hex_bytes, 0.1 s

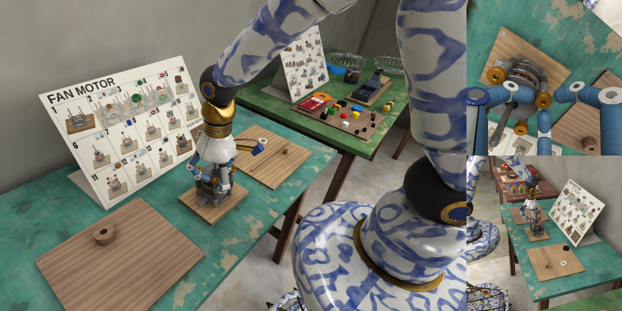R -9 447 459, 1 100 0, -60 0 -80, 28, tips 0 -22 132, 19 11 133, -18 11 132. Base. Camera 542, 5 62 79, 100 -8 0

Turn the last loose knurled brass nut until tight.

8017FB814800800700CE0800800800800800800800800800800800800
